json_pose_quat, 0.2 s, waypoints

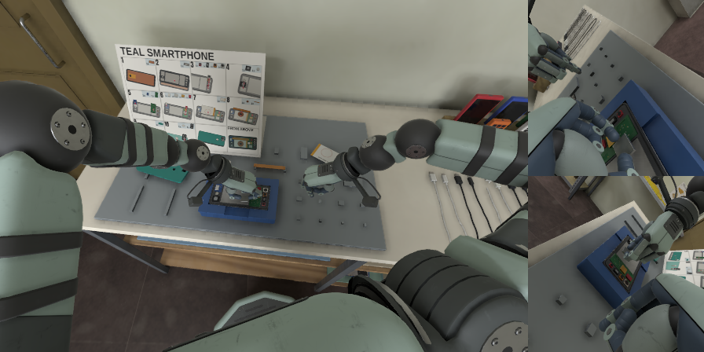R 359 -233 86, 1 1 -100, 44 90 2, 0, tips 18 37 68, 15 40 104, 5 37 62, -8 34 56. L 415 -65 57, 1 -1 -100, 31 95 -1, 9, tips 14 -24 90, 15 -53 91, 5 -37 54, -8 -36 48. Base. Head -18 57. Camera 120 -25 630, 51 -16 -84, -31 -95 0
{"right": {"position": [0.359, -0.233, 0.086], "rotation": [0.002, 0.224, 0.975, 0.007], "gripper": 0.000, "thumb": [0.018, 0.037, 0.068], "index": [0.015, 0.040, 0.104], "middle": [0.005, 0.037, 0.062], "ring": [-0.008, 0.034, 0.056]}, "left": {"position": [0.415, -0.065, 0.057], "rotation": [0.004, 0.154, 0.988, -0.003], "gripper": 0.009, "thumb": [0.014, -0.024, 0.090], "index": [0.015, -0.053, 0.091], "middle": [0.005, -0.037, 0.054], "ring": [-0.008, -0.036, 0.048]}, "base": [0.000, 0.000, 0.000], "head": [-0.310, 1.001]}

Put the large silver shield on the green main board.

{"right": {"position": [0.359, -0.232, 0.086], "thumb": [0.017, 0.038, 0.067], "index": [0.014, 0.039, 0.105], "middle": [0.005, 0.036, 0.063]}, "left": {"position": [0.405, -0.088, 0.050], "rotation": [0.003, 0.193, 0.981, -0.005], "gripper": 0.000, "thumb": [0.015, -0.028, 0.089], "index": [0.016, -0.050, 0.090]}, "head": [-0.307, 1.000]}
